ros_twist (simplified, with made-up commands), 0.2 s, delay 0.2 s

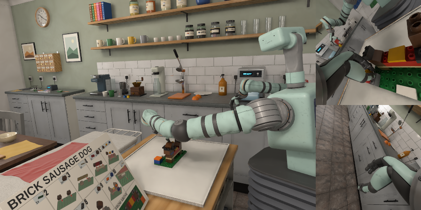R 488 -323 996, 3 1 -100, 90 -43 2, 40, tips 13 13 104, 20 66 105, 5 66 105. L 554 202 904, -5 -12 -99, 44 89 -13, 5, tips 12 -30 104, 19 -43 104, 5 -52 105. Base. Camera -249 1011 1385, 73 -65 -22, -67 -74 -6

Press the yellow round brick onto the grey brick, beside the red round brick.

right_twist: {linear: {x: 0.000, y: 0.000, z: 0.000}, angular: {x: 0.00, y: 0.00, z: 0.00}}
right_gripper: {position: 0.041}
right_thumb: {thumb_x: 0.000, thumb_y: 0.000, thumb_z: 0.000}
right_index: {index_x: 0.000, index_y: 0.000, index_z: 0.000}
right_middle: {middle_x: 0.000, middle_y: 0.000, middle_z: 0.000}
left_twist: {linear: {x: -0.003, y: -0.002, z: -0.014}, angular: {x: 0.00, y: 0.00, z: 0.00}}
left_gripper: {position: 0.000}
left_thumb: {thumb_x: 0.000, thumb_y: 0.000, thumb_z: 0.000}
left_index: {index_x: 0.000, index_y: 0.000, index_z: 0.000}
left_middle: {middle_x: 0.000, middle_y: 0.000, middle_z: 0.000}
cmd_vel: {linear: {x: 0.000, y: 0.000}, angular: {z: 0.00}}
